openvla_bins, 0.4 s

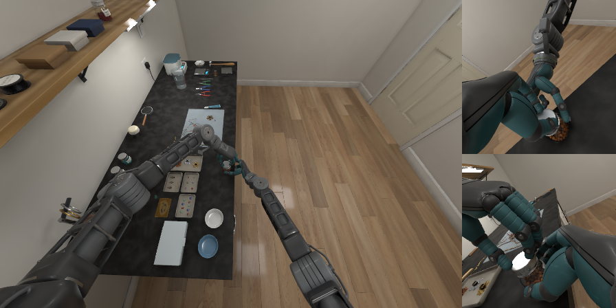R -15 71 847, -88 5 47, 23 -82 52, 41, tips 16 13 125, 25 69 126, 6 69 125, -10 43 56. L -19 47 806, 1 55 84, -98 -18 13, 21, tips 32 -27 122, 18 -64 123, 4 -64 124, -12 -63 122. Base. Head 13 57. Camera 772, 0 -55 -83

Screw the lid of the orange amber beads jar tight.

128 128 128 128 128 128 70 128 128 128 128 128 128 128 128 128 128 128 128 127 129 130 127 138 144 13 128 128 128 128 128 128 128 128 128 128 128 128 128 128 128 128 128
